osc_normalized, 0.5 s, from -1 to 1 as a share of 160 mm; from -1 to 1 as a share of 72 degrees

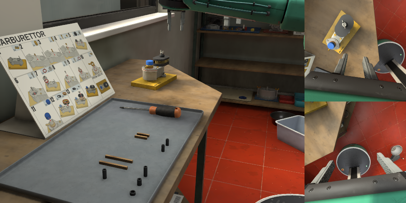R 487 -118 259, 0 0 -100, 0 -100 0, 110. L 655 58 238, 0 -1 -100, -81 -58 0, 39. Base. Camera -62 1171 404, 56 -75 -34, -80 -60 1

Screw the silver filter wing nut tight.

done
